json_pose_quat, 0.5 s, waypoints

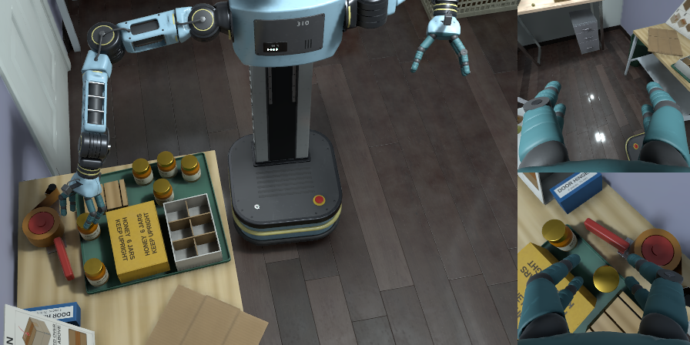R 497 -629 907, 45 -34 -82, -60 -80 0, 63, tips 19 -39 131, 19 40 131, -19 40 131, -19 -39 131. L 329 367 1185, 80 -18 -57, -25 -97 -4, 112, tips 19 66 131, 19 -66 131, -19 -66 131, -19 66 131. Base. Camera 1488 -185 2547, -55 3 -84, 10 99 -3
{"right": {"position": [0.497, -0.629, 0.907], "rotation": [0.092, 0.906, -0.303, 0.282], "gripper": 0.063, "thumb": [0.019, -0.039, 0.131], "index": [0.019, 0.040, 0.131], "middle": [-0.019, 0.040, 0.131], "ring": [-0.019, -0.039, 0.131]}, "left": {"position": [0.329, 0.367, 1.185], "rotation": [0.040, 0.878, -0.123, 0.461], "gripper": 0.112, "thumb": [0.019, 0.066, 0.131], "index": [0.019, -0.066, 0.131], "middle": [-0.019, -0.066, 0.131], "ring": [-0.019, 0.066, 0.131]}, "base": [0.000, 0.000, 0.000]}

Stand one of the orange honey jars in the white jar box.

{"right": {"position": [0.496, -0.633, 0.872], "rotation": [0.092, 0.907, -0.296, 0.286], "ring": [-0.019, -0.040, 0.131]}, "left": {"position": [0.330, 0.367, 1.185]}}
